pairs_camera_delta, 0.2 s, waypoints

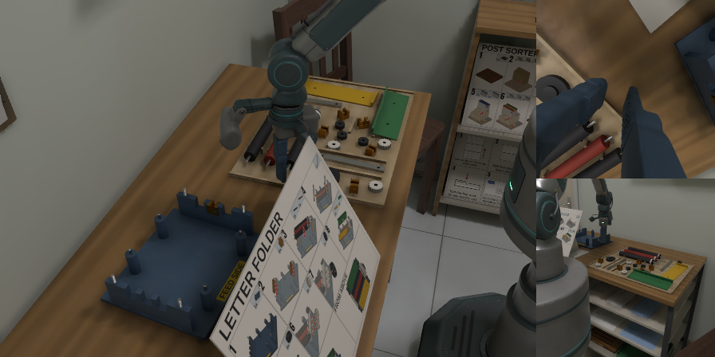R 35 -10 1123, -1 79 62, -97 15 -20, 24. Base. Camera 816, -3 -76 -65

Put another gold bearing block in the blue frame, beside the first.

position x=+64 y=-8 z=+18 rotation rx=+1.2 ry=+10.4 rz=+7.1
